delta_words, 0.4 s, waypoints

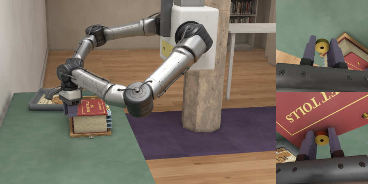R -291 600 1755, 0 100 0, -17 0 -99, 27. L -267 556 1476, 1 100 0, -59 0 81, 26. Base. Camera 1519, 1 30 95, 100 -2 0

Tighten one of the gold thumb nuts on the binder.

R down 1 cw 52 close 26 L left 1 up 1 near 2 ccw 47 close 26 B500500500
